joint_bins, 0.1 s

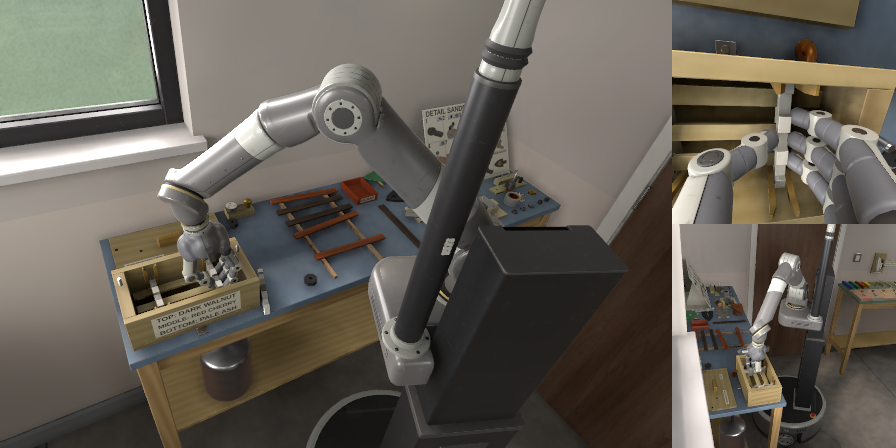R joints -75 43 -3 92 -22 62 126, 252 532 63, 7 -15 -99, 40 -90 17, 9, tips 0 -18 176, 30 14 178, 0 14 178, -30 13 178. Torso joints 820. Base. Camera -500 416 866, 75 -17 -63, -13 -99 11

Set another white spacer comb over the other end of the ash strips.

128 128 128 128 128 128 128 0 128 123 130 128 131 129 128 130 129 128 130 129 128 128 128 128
